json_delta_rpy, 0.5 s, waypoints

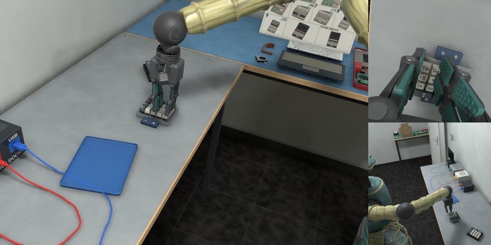R 766 -168 75, 0 1 -100, 99 12 0, 25. Camera 339 600 670, 34 -73 -60, -87 -48 10

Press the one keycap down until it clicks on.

{"arm": {"position": {"x": 31.0, "y": -43.0, "z": 59.6}, "rotation": {"roll": -0.4, "pitch": -0.1, "yaw": 0.0}, "grip": 1.00}}
